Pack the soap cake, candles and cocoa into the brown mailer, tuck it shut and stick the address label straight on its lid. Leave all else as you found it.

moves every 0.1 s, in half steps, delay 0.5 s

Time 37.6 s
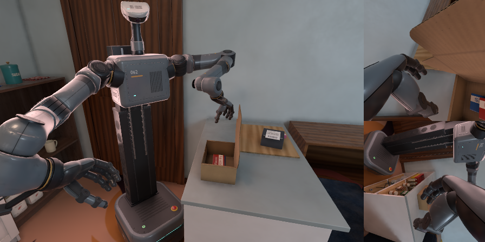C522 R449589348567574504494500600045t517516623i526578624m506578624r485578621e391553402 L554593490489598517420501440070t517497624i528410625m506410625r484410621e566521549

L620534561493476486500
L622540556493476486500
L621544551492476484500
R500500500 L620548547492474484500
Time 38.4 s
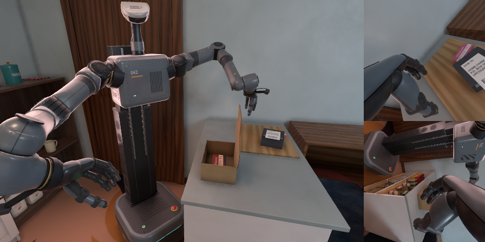C522 R449588347567574504494500600045t517516623i526578624m506578624r485578621e391553402 L603597521497600506455504411070t517497624i528410625m506410625r484410621e557514570

L600558531493478486500e524562436
L570554523495484489500
L542540513497490492500
L518522505
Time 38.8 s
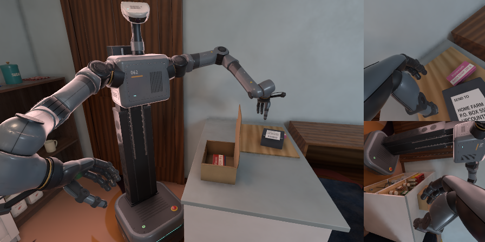C522 R449588347567574504494500600045t517516623i526578624m506578624r485578621e391553402 L629608531506600501473503404070t517497624i528410625m506410625r484410621e561521564

hold
L499500498
hold
hold
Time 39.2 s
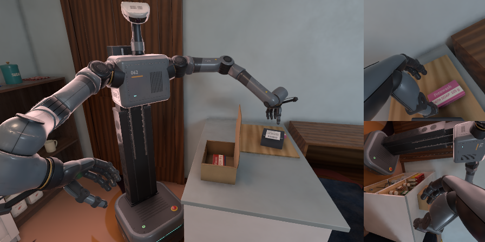C522 R449589347567574504494500600045t517516623i526578624m506578624r485578621e391553402 L650620539515599498489500401070t517497624i528410625m506410625r484410621e566534552

L499520503502502499500
L499540506502504499500
L499556503
L501558502
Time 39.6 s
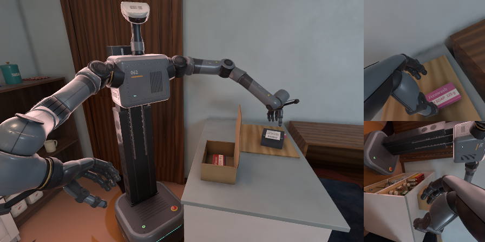C522 R449588347567574504494500600045t517516623i526578624m506578624r485578621e391553402 L652622540517599498491500400070t517497624i528410625m506410625r484410621e566537549

L501558497
L499550498t500498500i500503500m500503500r500502500
L500540500t500493500i499508500m500508500r501508500
L500530500t500489500i499512500m500512500r501512500
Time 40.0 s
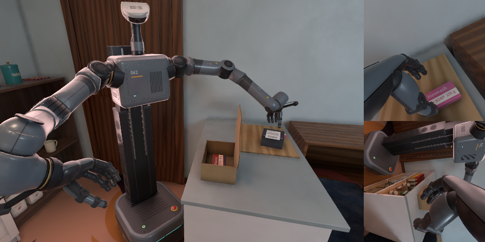C522 R449589347567574504494500600045t517516623i526578624m506578624r485578621e391553402 L652626540517599499490501401070t517497624i528410625m506410625r484410621e566539549

L500520500t500489500i499512500m500512500r501512500
L500510500t500490500i499506500m500506500r501506500
L500504500t500492500i500505500m500506500r500505500
Lt500495499m500502499r500501500
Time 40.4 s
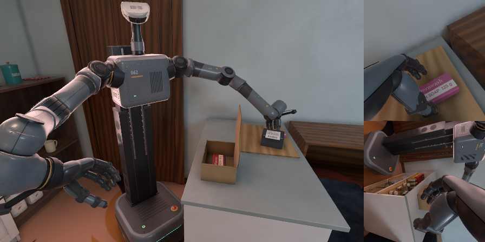C522 R449589347567574504494500600045t517516623i526578624m506578624r485578621e391553402 L652639540517599499489501401069t517496624i527411625m506411625r484410621e566548543

Lt501488498i499508499m500505498r500502499
Lt502480496i499511498m500506498r500503499
hold
Lt501478496i499513497m500509498
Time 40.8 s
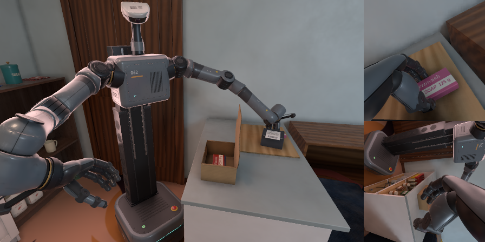C522 R449589347567574504494500600045t517516623i526578624m506578624r485578621e391553402 L652643540517598499489501401047t517486624i526423625m506423625r485423621e565553540

L500498500
L498480501i499513498
L493456504498504501500
L476432511499512503500e507414572
L454418521502520506500
L426418523504528509500
